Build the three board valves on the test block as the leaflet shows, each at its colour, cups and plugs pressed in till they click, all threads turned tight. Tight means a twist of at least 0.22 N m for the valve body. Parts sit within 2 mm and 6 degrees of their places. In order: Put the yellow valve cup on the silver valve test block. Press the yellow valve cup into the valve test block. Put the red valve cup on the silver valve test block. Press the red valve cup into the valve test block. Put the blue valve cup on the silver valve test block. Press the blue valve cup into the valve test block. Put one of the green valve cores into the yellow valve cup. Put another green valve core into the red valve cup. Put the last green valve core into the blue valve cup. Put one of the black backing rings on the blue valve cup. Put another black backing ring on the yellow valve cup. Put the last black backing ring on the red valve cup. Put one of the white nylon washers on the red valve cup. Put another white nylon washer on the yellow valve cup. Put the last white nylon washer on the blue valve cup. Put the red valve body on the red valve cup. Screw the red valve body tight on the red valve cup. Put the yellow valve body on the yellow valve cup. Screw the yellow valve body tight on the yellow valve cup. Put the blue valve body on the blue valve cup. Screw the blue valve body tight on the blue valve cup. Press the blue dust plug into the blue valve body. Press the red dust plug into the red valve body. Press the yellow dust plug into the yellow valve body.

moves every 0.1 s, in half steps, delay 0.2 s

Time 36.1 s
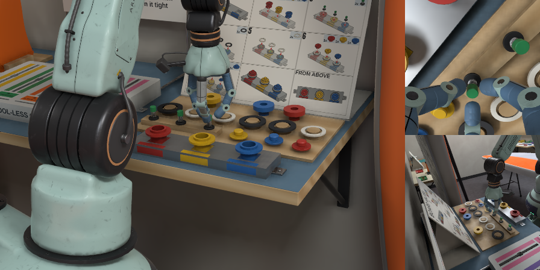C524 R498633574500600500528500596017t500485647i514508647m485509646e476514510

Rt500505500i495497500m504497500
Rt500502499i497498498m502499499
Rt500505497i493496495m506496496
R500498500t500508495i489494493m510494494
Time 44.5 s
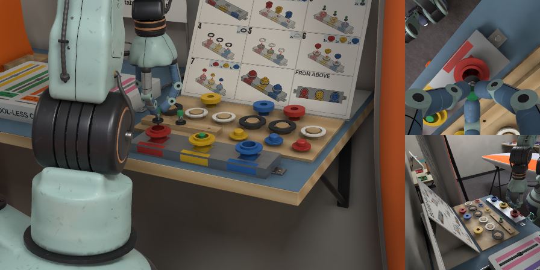C524 R472623561500600500528500596008t500489646i510505646m488507646e467505493

hold
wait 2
R498506499
R498510499
R498512499
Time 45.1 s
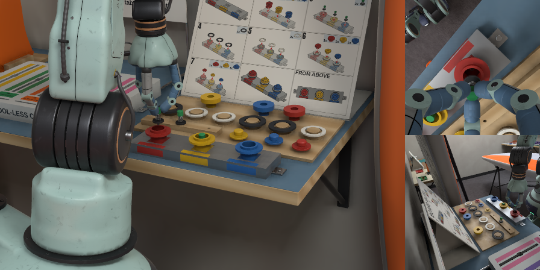C524 R472623561500600500528500596008t500489646i510505646m488507646e467505493

R500512500
R500514500
R500514500
R500514500
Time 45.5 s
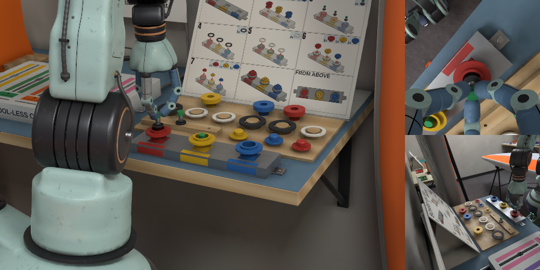C524 R472626561500600500528500596008t500489646i510505646m488507646e467506495

R500516500
R500516500
R500516500
R500512500
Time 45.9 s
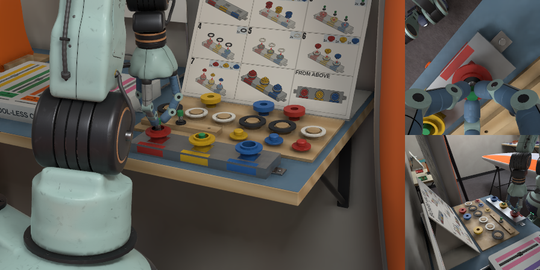C524 R472630561500600500528500596008t500489646i510505646m488507646e467506497

hold
R500502500
hold
Ri490493494m511495494
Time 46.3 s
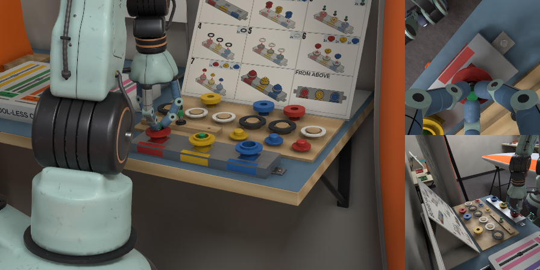C524 R472631561500600500528500596008t500489646i510505646m488507646e468507498

hold
Rt500506497i493495496m508496496
Rt500502499i497499499m502498499
R500500500500498500500t500499500i501501500m499500500
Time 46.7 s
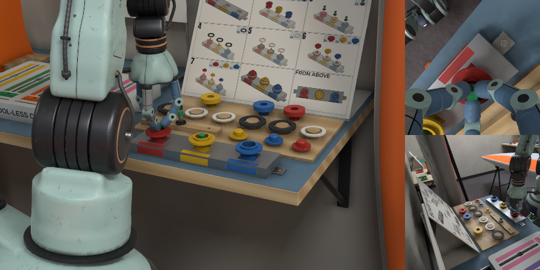C524 R472631561500600500528500596008t500489646i510505647m488507646e468507498

Rt500497500i503502500m497501500
R500498500t500495500i504503500m496502500
R502484505t500487500i513507500m489507500
R506470514t500489500m491505500
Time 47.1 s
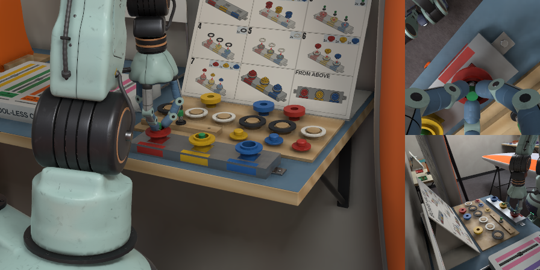C524 R472630561500600500527500596016t500485646i513508647m485508646e468507498

R520470540i507504500m495503500
R533480562500502500500
R540494575
R539502574
